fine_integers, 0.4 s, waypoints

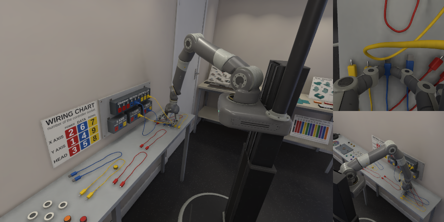R 480 -340 845, 6 8 -100, 98 -17 4, 10, tips 0 -20 176, 30 114 166, 0 13 177, -30 114 166. Base. Camera 250 907 1523, 19 -89 -41, -97 -23 6
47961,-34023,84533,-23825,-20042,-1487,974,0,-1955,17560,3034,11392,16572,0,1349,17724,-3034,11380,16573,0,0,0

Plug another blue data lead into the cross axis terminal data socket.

48082,-34781,89832,-24260,-19548,-1635,0,0,-1184,17336,3034,10098,17409,0,401,17315,-3034,10093,17401,-4,-1,0
